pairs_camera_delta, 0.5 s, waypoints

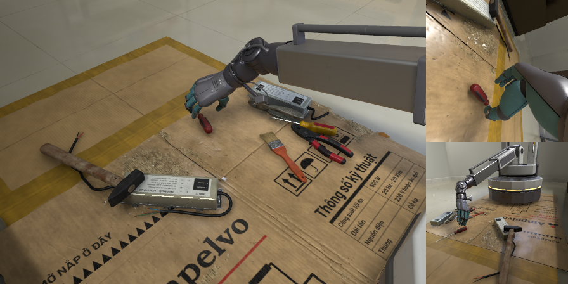R -19 -88 943, -16 36 92, -94 24 -25, 59, tips 15 10 122, 21 85 123, 4 85 123, -13 85 119, -28 87 105. Camera 655, 0 -73 -68

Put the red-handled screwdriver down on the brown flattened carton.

position x=-4 y=+6 z=+20 rotation rx=-0.1 ry=-0.1 rz=+0.0 grip=-10 thumb thumb_x=+0 thumb_y=+6 thumb_z=-1 index index_x=+0 index_y=-5 index_z=+0 middle middle_x=+0 middle_y=-3 middle_z=+0 ring ring_x=+0 ring_y=-5 ring_z=+0 little little_x=+0 little_y=-5 little_z=+1
